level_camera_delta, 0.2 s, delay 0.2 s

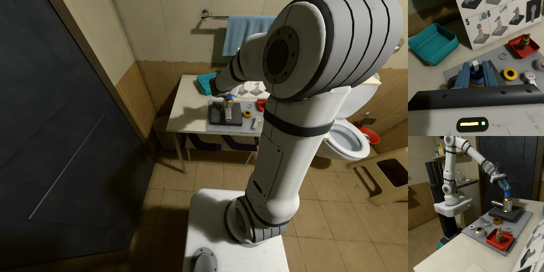R 139 426 623, 36 56 74, 90 1 -44, 24. Base. Camera 622, 0 80 60, 100 0 0

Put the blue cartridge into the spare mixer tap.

R500510500500500500477
